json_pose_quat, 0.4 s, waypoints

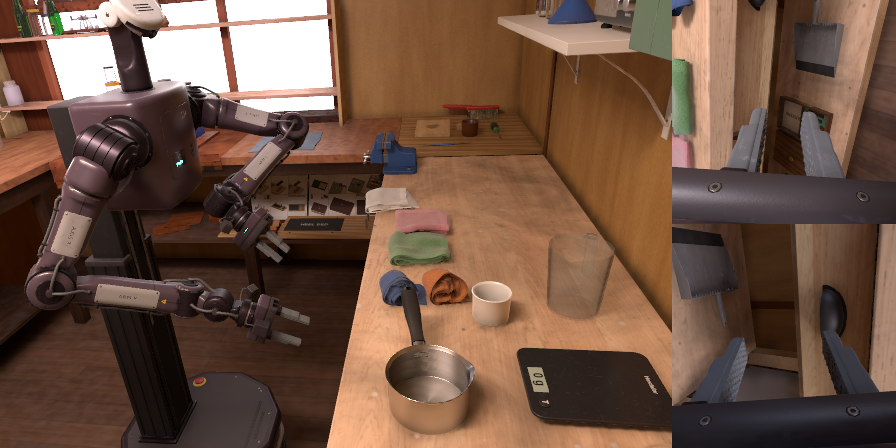R 423 -177 774, 91 8 -41, 41 0 91, 61. L 358 -28 911, 75 -15 -65, -66 0 -75, 27. Base. Camera 684 -1155 1514, -14 90 -42, 99 12 -7
{"right": {"position": [0.423, -0.177, 0.774], "rotation": [0.358, 0.578, 0.609, 0.408], "gripper": 0.061}, "left": {"position": [0.358, -0.028, 0.911], "rotation": [0.243, -0.619, 0.664, -0.341], "gripper": 0.027}, "base": [0.000, 0.000, 0.000]}

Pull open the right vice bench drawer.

{"right": {"position": [0.551, -0.202, 0.762], "rotation": [0.486, 0.521, 0.514, 0.478], "gripper": 0.069}, "left": {"position": [0.358, -0.027, 0.911]}}
